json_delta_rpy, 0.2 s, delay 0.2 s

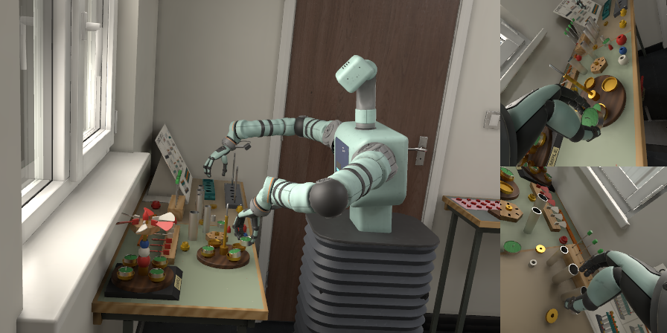R 501 -384 163, 0 -1 -100, 91 43 -1, 51, tips 13 8 105, 20 71 106, 6 71 105. L 404 140 105, 0 0 -100, -72 69 0, 32, tips 13 -15 105, 20 -60 106, 5 -60 106. Base. Camera 532 1634 689, -8 -97 -23, -99 6 9

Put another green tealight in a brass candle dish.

{"right": {"position": {"x": 0.2, "y": -0.3, "z": -0.2}, "grip": 0.64}, "left": {"position": {"x": 7.7, "y": -37.0, "z": -16.9}, "grip": 0.22}}
